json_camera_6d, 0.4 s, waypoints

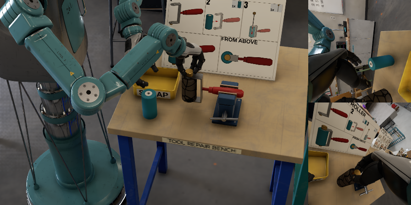R 113 -102 1660, 5 72 69, 83 -42 37, 19, tips 22 30 124, 24 64 125, 7 64 125. L -17 -86 1674, 65 72 25, 46 -63 63, 66, tips 15 -7 125, 21 -87 126, 4 -88 125. Base. Camera 1245, -5 -72 -69
{"right": {"position": [0.113, -0.102, 1.660], "rotation": [-0.558, -0.554, 0.617, 0.828, -0.419, 0.372], "gripper": 0.019, "thumb": [0.022, 0.030, 0.124], "index": [0.024, 0.064, 0.125], "middle": [0.007, 0.064, 0.125]}, "left": {"position": [-0.017, -0.086, 1.674], "rotation": [-0.605, 0.297, 0.739, 0.457, -0.630, 0.627], "gripper": 0.066, "thumb": [0.015, -0.007, 0.125], "index": [0.021, -0.087, 0.126], "middle": [0.004, -0.088, 0.125]}, "base": [0.000, 0.000, 0.000]}

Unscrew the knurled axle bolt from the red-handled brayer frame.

{"right": {"position": [0.115, -0.104, 1.658], "rotation": [-0.050, -0.690, 0.722, 0.998, -0.071, 0.001], "gripper": 0.025, "thumb": [0.018, 0.027, 0.124], "index": [0.024, 0.067, 0.125], "middle": [0.007, 0.065, 0.125]}, "left": {"position": [-0.017, -0.086, 1.674], "rotation": [-0.605, 0.297, 0.739, 0.457, -0.631, 0.627], "gripper": 0.066, "thumb": [0.015, -0.006, 0.125], "index": [0.021, -0.087, 0.126], "middle": [0.004, -0.088, 0.125]}, "base": [0.000, 0.000, 0.000]}
